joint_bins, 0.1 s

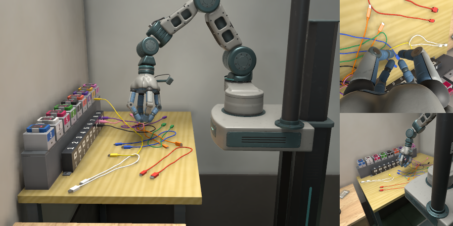R joints 90 -98 24 112 -27 36 1, 421 13 111, 3 37 -93, 90 38 18, 20, tips 0 -20 158, 19 0 157, 0 19 157, -19 0 158. Torso joints 589. Base. Camera 267 1257 479, 5 -96 -27, -100 -5 0

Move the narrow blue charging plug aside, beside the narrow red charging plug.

129 128 128 130 129 122 140 32 128 128 128 128 128 128 128 128 128 128 128 128 128 128 128 128
